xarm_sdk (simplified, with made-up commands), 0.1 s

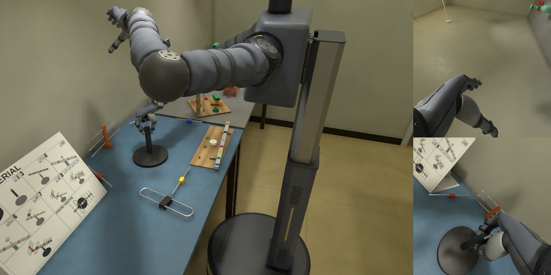R 524 82 138, 0 0 -100, 96 26 0, 17, tips 15 29 124, 24 61 125, 5 61 126, -10 41 58, -21 40 53. L 548 165 545, 79 -10 -61, -26 84 -48, 96, tips 15 12 123, 21 -106 124, 4 -106 125, -13 -107 122, -28 -104 102. Camera -51 993 792, 27 -79 -55, -95 -32 0
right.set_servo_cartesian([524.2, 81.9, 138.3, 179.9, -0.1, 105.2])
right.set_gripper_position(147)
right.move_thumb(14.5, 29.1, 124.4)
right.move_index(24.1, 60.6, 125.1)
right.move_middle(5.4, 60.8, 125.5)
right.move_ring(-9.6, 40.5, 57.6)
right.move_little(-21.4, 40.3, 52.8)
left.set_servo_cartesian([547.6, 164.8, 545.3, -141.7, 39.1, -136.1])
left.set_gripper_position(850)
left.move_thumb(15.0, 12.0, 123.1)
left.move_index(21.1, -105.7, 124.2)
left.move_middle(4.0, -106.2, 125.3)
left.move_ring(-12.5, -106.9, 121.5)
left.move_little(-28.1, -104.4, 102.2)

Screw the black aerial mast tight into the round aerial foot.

right.set_servo_cartesian([525.0, 82.2, 138.1, 180.2, 0.4, 79.2])
right.set_gripper_position(19)
right.move_thumb(17.0, 47.1, 118.4)
right.move_index(21.9, 52.2, 122.2)
right.move_middle(5.6, 51.2, 121.5)
right.move_ring(-9.7, 41.1, 56.9)
right.move_little(-21.2, 40.7, 51.8)
left.set_servo_cartesian([547.8, 165.3, 545.2, -141.6, 39.1, -136.1])
left.move_index(21.1, -105.6, 124.2)
left.move_middle(3.9, -106.2, 125.3)
